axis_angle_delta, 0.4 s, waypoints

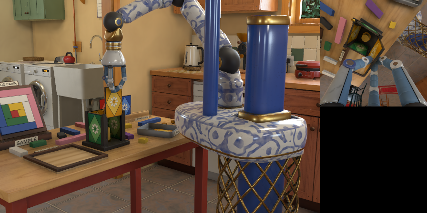R 232 394 230, 2 1 -100, -93 -37 -3, 1, tips 0 -11 146, 6 5 145, -5 5 146. Base. Camera -1143 913 441, 87 -46 -19, -46 -89 0

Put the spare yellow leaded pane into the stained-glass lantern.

position: 0.0 -0.1 -4.5; gripper: 0.0; thumb: 0.0 1.3 -0.6; index: -1.2 -0.8 -0.8; middle: 1.4 -1.0 -1.0
base: 0.0 0.0 0.0
